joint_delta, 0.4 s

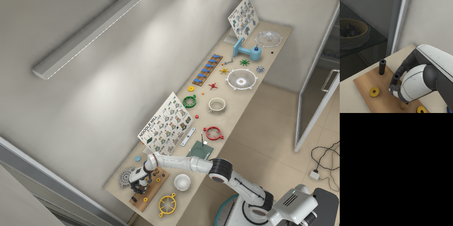R joints -9 33 82 32 47 -49, 740 259 38, -16 34 -93, 91 42 0, 2, tips 21 49 176, 23 83 178, 9 62 95, -14 57 84, -30 57 76. Torso joints 408. Base. Camera 116 464 1527, 41 -44 -80, -85 -51 -16

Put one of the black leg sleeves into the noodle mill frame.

R505473496468527524498t503518495i503483494m500501495r499502496l500501497
